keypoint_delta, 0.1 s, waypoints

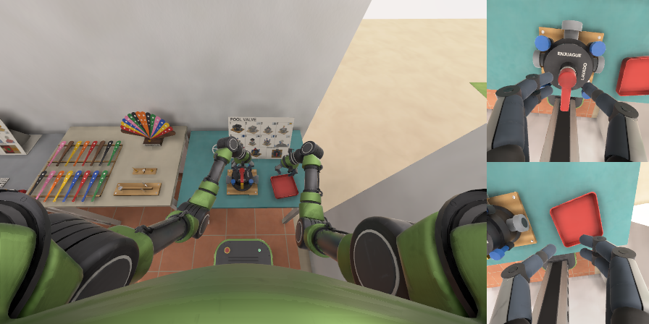R 231 837 411, 0 100 1, 100 0 -8, 35, tips 0 -27 146, 12 26 147, -12 26 147. L -7 839 438, -3 100 0, 100 3 0, 45, tips 0 32 146, 12 -30 147, -12 -30 147. Base. Head 0 60. Camera 1819, 0 87 50, 100 0 0

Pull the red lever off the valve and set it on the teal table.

R501499499495500501504500500t500500500i500500501m500500501 L500527500505500500496499500t500500500i500500500m500500500 B500499500 E499500
